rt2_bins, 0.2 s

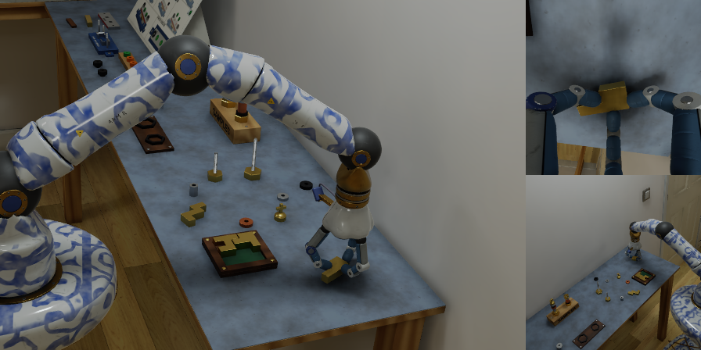R 638 12 20, 1 0 -100, 99 -12 1, 26, tips 0 -25 133, 22 14 132, -10 6 132. Base. Camera 194 -1118 881, 21 85 -49, 98 -19 8

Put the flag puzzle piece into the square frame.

0 107 135 142 128 128 113 235 128 129 127 126 127 127 129 127 127 128 128 128
